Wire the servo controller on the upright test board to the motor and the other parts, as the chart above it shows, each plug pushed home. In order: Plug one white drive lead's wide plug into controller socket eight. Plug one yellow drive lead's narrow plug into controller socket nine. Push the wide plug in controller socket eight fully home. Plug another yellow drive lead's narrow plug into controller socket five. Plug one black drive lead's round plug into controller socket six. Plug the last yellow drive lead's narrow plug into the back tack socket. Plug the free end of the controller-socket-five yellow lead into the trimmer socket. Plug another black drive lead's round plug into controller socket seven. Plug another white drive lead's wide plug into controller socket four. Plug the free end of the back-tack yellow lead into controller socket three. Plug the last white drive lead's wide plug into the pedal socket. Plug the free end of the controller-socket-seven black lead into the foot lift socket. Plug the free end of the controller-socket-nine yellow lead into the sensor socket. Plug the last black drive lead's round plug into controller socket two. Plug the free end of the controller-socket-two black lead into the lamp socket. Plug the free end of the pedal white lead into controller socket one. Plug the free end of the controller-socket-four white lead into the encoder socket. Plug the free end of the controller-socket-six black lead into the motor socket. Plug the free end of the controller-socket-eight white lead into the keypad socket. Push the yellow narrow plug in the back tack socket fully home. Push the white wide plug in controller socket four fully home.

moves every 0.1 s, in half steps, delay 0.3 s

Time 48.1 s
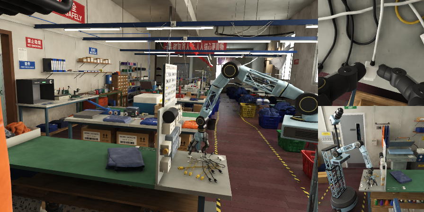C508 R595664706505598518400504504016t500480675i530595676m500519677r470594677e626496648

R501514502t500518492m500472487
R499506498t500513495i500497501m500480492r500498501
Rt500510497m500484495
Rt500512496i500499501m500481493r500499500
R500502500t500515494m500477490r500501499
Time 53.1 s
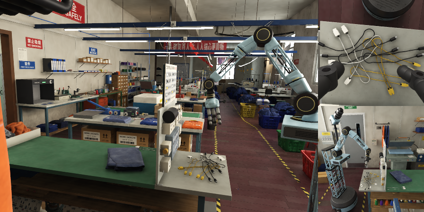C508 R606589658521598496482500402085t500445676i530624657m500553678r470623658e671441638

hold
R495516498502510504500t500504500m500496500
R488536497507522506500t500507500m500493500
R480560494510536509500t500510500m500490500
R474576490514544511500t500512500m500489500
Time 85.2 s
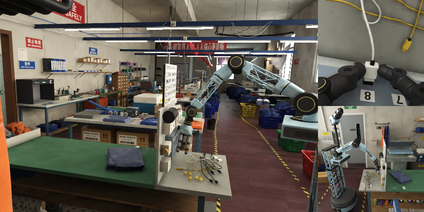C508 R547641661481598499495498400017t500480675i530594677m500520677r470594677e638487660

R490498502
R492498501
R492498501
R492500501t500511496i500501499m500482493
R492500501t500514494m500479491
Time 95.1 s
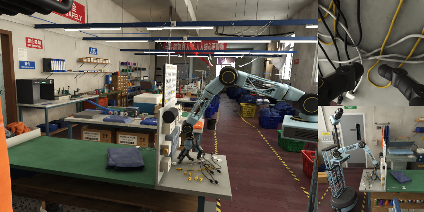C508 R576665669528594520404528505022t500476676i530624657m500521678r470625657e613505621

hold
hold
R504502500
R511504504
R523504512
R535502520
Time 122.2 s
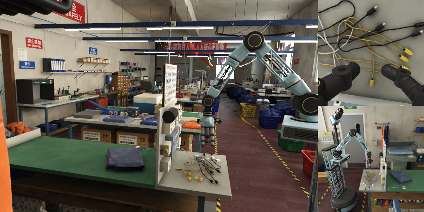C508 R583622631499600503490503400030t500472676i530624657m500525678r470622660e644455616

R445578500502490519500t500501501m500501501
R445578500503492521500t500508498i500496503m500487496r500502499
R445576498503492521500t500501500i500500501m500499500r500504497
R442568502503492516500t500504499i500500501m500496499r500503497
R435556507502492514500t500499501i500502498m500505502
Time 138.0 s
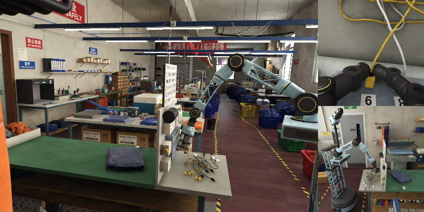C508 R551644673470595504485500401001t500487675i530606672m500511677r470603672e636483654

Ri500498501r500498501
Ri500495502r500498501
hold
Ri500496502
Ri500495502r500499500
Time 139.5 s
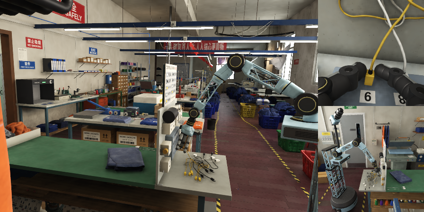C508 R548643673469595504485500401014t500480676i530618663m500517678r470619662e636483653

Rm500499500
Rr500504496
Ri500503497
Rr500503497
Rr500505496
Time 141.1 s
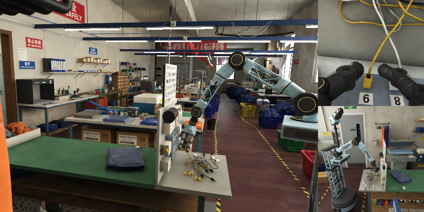C508 R555640671469595504485500401022t500476676i530622659m500522679r470625657e640477652

R478494449504500514500
R464506468
R464520492498500496500
R469522503498500490500
R476516506499500492500
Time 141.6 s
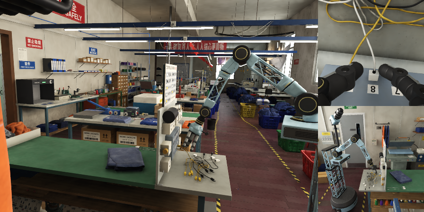C508 R556635659457590507485501401024t500475676i530622659m500522679r470625657e638471642

R486510502499500494500
R494504501
hold
R500500500
hold
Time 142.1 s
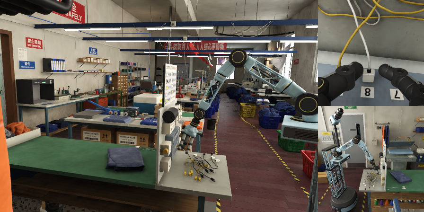C508 R550640659463593506485500401024t500475676i530622659m500522679r470625657e635476642

R498502501
R495508502498498496500
R493512503499498492500
R492516506498500490500
R491512504499502492500
R495508502
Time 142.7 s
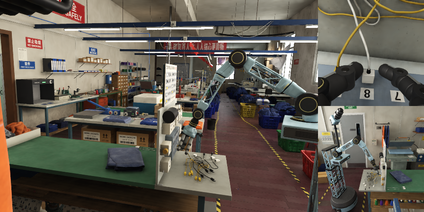C508 R549641660466594505486500401024t500475676i530622659m500522679r470625657e633479643

hold
hold
Rt500504499i500503498m500496499
Rt500506499m500494499
Rt500506500
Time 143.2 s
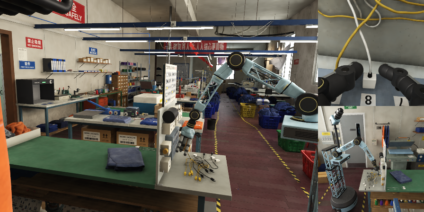C508 R548643660469595505485500401024t500475676i530622659m500522679r470625657e632481643

Rt500505500m500495500
Rt500505500m500496500
Rt500504498i500499501m500495498r500499501
Rt500509496i500494505m500486494r500494505
Rt500513494i500493506m500480490r500493506
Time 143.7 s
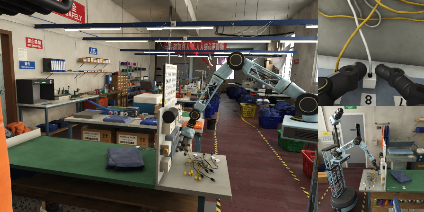C508 R548643660469595505485500401010t500482676i530624657m500515678r470625657e632481643

Rt500510496i500492506m500486494r500492506
Rt500504499i500492506m500494498r500492506
Rt500503500i500492506m500496499r500492506
R497498499i500492505r500492505
R493498499i500492505r500492505
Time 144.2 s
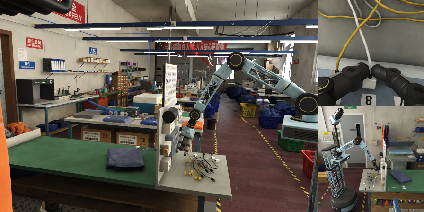C508 R548643660469595505485500401001t500486674i530615664m500510676r470615664e632481643

R489498500t500504499i500492505m500494498r500492505
R487498501i500492505r500492505
R487498499t500505499i500492504r500492505
R485498500i500493503r500494503
R483498501i500495502r500497501
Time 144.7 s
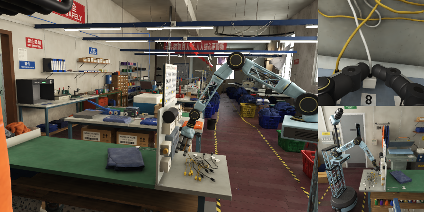C508 R547643660470595505485500401002t500486675i530603672m500510676r470603672e632481643

R481498502i500497502m500494498
Rt500503499i500499501m500496499r500499500
Rt500502499i500503499m500497499r500502499
Rt500501500i500507496m500498500r500506497
Ri500510495m500499500r500509495
R483496501i500510494r500510494
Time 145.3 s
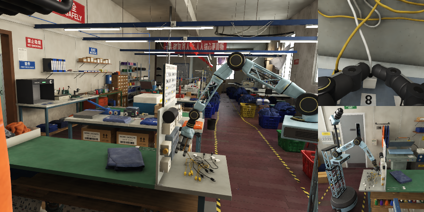C508 R547643660470595505485500401002t500486675i530596676m500511677r470597675e631482643

R487498501i500509494m500499500r500509495
R491498500t500501500i500507495r500507496
Rt500498500i500508494m500501500r500508495
Rt500495500i500510493m500504500r500511492
Rt500494501i500512491m500506501r500512490
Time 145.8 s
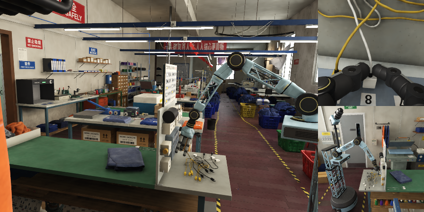C508 R547643660470595505485500401002t500486675i530609668m500512677r470610668e631481643

Rt500494501i500509493
Rt500494501
Rt500494501r500503497
Rt500494502i500501499m500501500r500503497
Rt500494502r500503497
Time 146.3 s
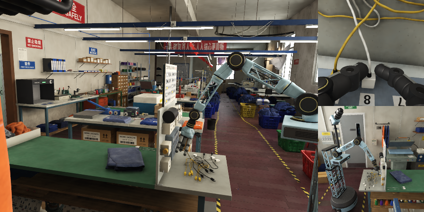C508 R547643659470595505485500401011t500483675i530623658m500517678r470621661e631481642

Rr500503497
Rr500503497
Rt500497500m500503500r500506494
R506498499t500497500m500504500
R516496497t500498500m500503500r500507494
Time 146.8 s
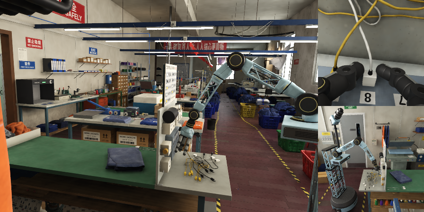C508 R546643660469595505485500401018t500477677i530624657m500518678r470619662e631482643

R528490494t500501500
R537484490t500500499m500502499r500504497
R546474486499500498500t500497499m500505499r500503497
R555462480500500496500t500493499m500508500
R563452468498502490500t500490500m500511501
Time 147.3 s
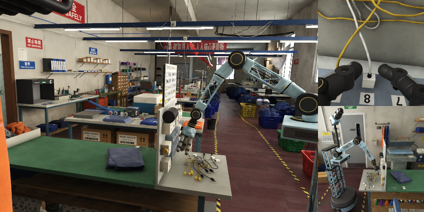C508 R550642659469595505485500401024t500474677i530624657m500522678r470623659e633479642

R566446456496504486500t500489500m500511500e532438458
R566440451496504482500t500488500m500512500e531436447
R566436447497506477500t500488500m500512500e536438447
R567436444497506477500t500488500m500512500e537442451
R567436444495506478500t500488500m500511500e539446455
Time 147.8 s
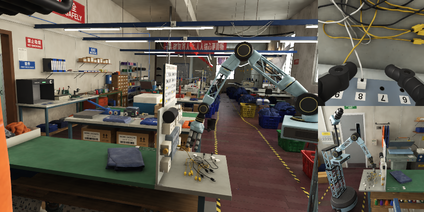C508 R568628650477597504483500401051t500462676i530624657m500536678r470625657e642462634

R567436444494506476500t500489500m500509500
R567436442494506476500m500506500
R565438445494506476500
R565438445494506476500
R565436445494506476500
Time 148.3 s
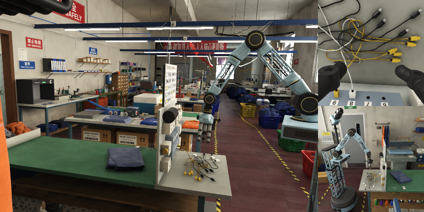C508 R586611635496600501478500403082t500447676i530624657m500551678r470625657e654447622

R565436445492506477500
R564440448493504479500
R557448455494504481500
R539462465495504485500
R523476479497502488500
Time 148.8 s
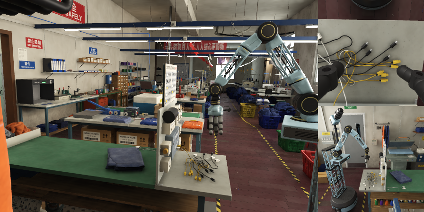C508 R605595621514599496473500404084t500445676i530625657m500553678r470625657e667436614

R511490491
hold
hold
hold
R496506500500512500500t500502500m500498500
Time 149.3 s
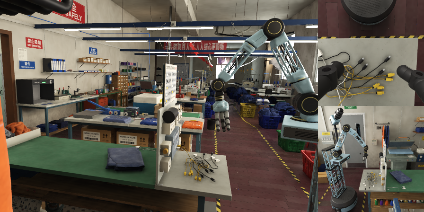C508 R611589616521598494471500404084t500445676i530625657m500553678r470625657e671434612

R490514502501528502500t500506500m500494500
R481526502502548505500t500509500m500491500
R475534502503564507500t500511500m500489500e480512494
R473540503505576507500t500512500m500489500
R470542502508582508500t500512500m500488500
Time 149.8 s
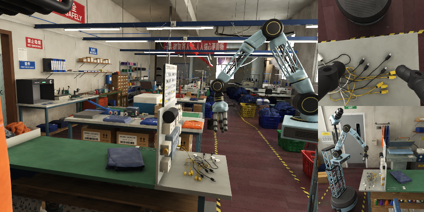C508 R609592616518598491453501412075t500449676i530625657m500548678r470625657e669435612

R468544501510582507500t500512500m500488500
R468542501509582505500t500512500m500488500
R468542501510582502500t500512500m500489500
R468544501510582502500t500505500m500499500
R467544499512582501500t500507498i500498502m500490497r500497503
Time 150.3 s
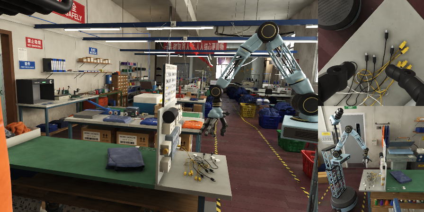C508 R601602616507599489408502460044t500464676i530625657m500532678r470625657e663438609

R467544499511582500500t500502500i500501500m500498500r500500501e450534437
R467544499510582498500t500505500m500496500
R467544499509582496500t500506499i500498502m500493498r500499500
R467544499508580494500t500515495i500495505m500479492r500496503
R465544500508580494500t500501500i500501499m500500501r500502498
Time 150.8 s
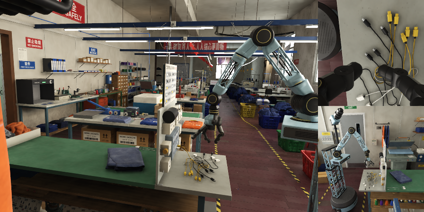C508 R591615617501600496410502543024t500475676i530625656m500522678r470624658e648448595

R465544500506582493500r500503497
R466544502503582492500r500503497
R467544504503580492500r500503497
R466544502502580490500r500503497e452572460
R466544502500582491500m500501500e455572472
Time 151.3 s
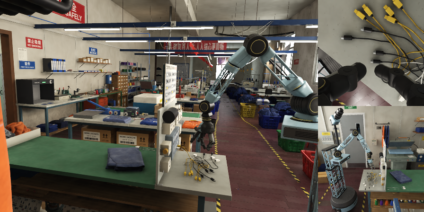C508 R582627617507600499466503594017t500479675i530624657m500519678r470618663e634464579

R467546504499582492500e458570488
R467546506495582493500e461564502
R467544506493582494500r500506495
R467544506493580494500
R467544504493580494500
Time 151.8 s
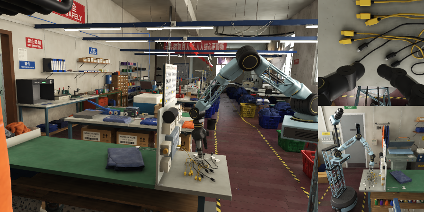C508 R573639617513599491541503591019t500478675i530625657m500520678r470615665e622483573

R465544504492582497500r500505496
R463542505490580498500r500505496e477544527
R458538508491572500500r500505496e480542524
R450536511492558501500r500504496e483540525
R452532510495538502500
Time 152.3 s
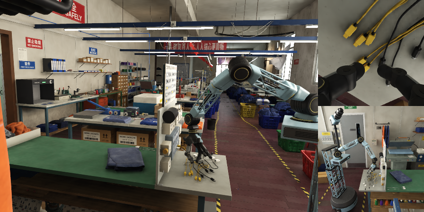C508 R564651618506597477593503537019t500478675i530625657m500520678r470621661e614497579

R460532509498518501500r500503497
R474534505499506503500
R486536502
R495528502501500502500r500504496
R496518502r500504496
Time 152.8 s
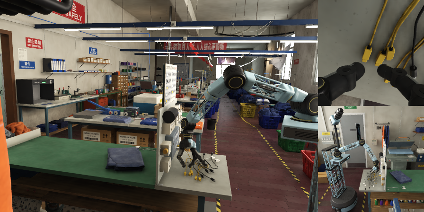C508 R553660620499596473600503506019t500478675i530625657m500520678r470622660e610507583

R500508500
hold
hold
hold
R500500500
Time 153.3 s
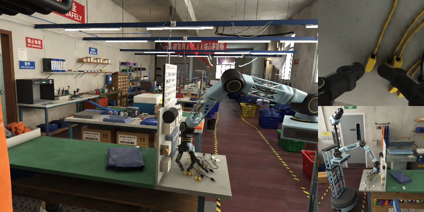C508 R552665620498596473600504506019t500478675i530625657m500520678r470622659e608512585

R496502500
R491504500498498501500
R492506501
R495506502
R497508499
R499510498
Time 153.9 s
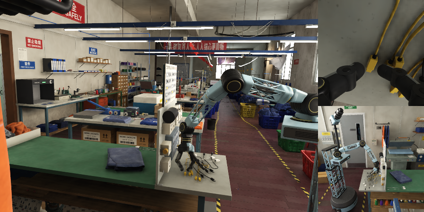C508 R551666620497596472600505507019t500478675i530625657m500520678r470622659e608513585

R502510499
R504508500
R506506499
R508504499
R510504498
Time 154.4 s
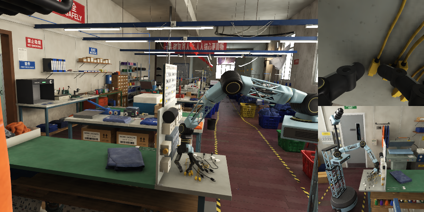C508 R550668620497596472600505507019t500478675i530625657m500520678r470622659e608515586

R510504498
Rm500502501
R500502500
R498502501
R498504501
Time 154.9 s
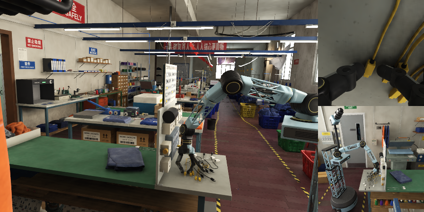C508 R552669620497596472600505507018t500478675i530625657m500519678r470622659e608515586

R498506501
R500506500
R500500500
hold
hold
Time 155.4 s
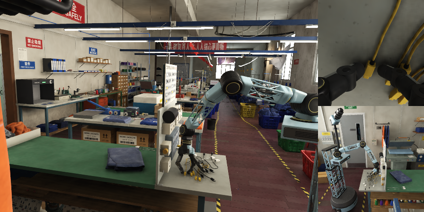C508 R552670620498596472600505507020t500478675i530625657m500521678r470622659e607515586

Rm500501500
hold
hold
hold
R500506500
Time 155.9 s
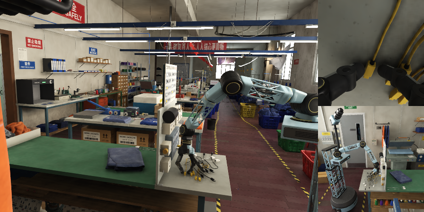C508 R552670620497596472600505507020t500478675i530625657m500521678r470622659e607515586

R500512500t500501500m500499500r500503497
Rt500504500m500496500
Rm500497501
Rt500504500
Rt500504500m500498501
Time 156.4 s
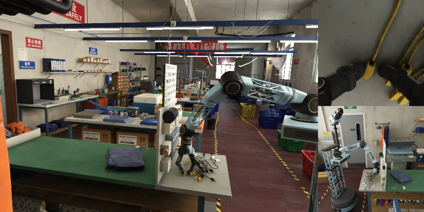C508 R552670620498596472600504507018t500479675i530625657m500520677r470621660e607516586

R500510500t500504500m500497501
Rt500503499i500499501m500496499r500503497
Rt500511495i500496504m500483493r500500499
Rt500518491i500493506m500472486r500497503
Rt500520490i500491507m500470485r500494505
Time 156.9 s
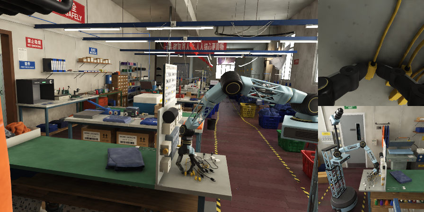C508 R552670620498596472600505507012t500482676i530625657m500518677r470621660e607516587

R503508501500500500500i500491507r500494505
Ri500493505r500493505
R502506499i500493505r500495504
R502496499r500496503
R499484498
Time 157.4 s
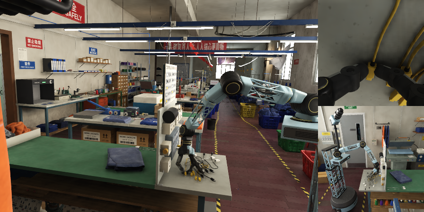C508 R552670620497596472600505507008t500484674i530615665m500515676r470613667e607516587

R497474499
R500466500t500517493i500499500m500474488
R500458500t500512496m500482493r500498501
R500458500t500507497i500502499m500488496
R500472500i500505497
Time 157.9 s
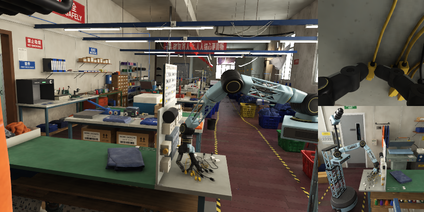C508 R552667620497596472600505507008t500484674i530605672m500515676r470608670e608513586

Rt500508497r500498501
Rr500497502
hold
hold
R501490502r500500499
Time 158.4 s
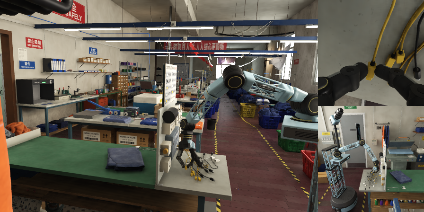C508 R552660620497596472600505507009t500483675i530606671m500516677r470605672e610507585

R503476501e505486491
R504456498r500499500
R505444498r500495502
R510438498t500510496i500501499m500486495r500494503
R518440496500496500500t500508497m500488496r500494503
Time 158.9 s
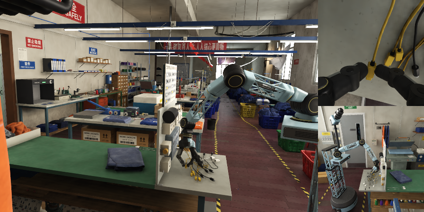C508 R552655620497596472600505507009t500483675i530607671m500516676r470603672e611503584

R533452496500486500500r500495502
R549466502499472498500m500488495e515466495
R557478510499452498500t500509496m500486494e511476504
R556484517500434500500t500512495m500483492e507482510
R553486522500424500500t500514494m500480491e506488513
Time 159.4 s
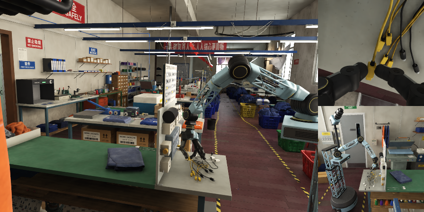C508 R558642619498596472599506514009t500483675i530604673m500516677r470595676e616492582

R546484526499420498500t500516493m500477489e504490509
R538484527499418498500t500518492m500474488e503492507
R530484528499416498500t500520490m500471485
R524486529502416499500
R518484531502418499500t500521490m500470485
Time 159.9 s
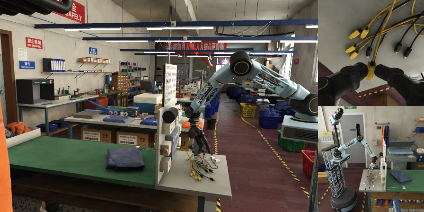C508 R573637625517596477565506575008t500484675i530603673m500515676r470594676e618486585

R512484532502418499500t500520491
R507484532499418498500
R504484533499418498500e508488492
R500484535502420499500
R497484534502420499500
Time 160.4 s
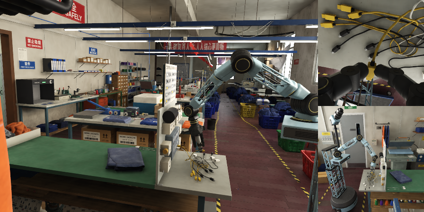C508 R578633634528596495494507600008t500484675i530603673m500515676r470594676e620482586

R497482534502418499500
R498484536500418500500
R498484536500420500500
R498484536503420501500
R500482535503420501500
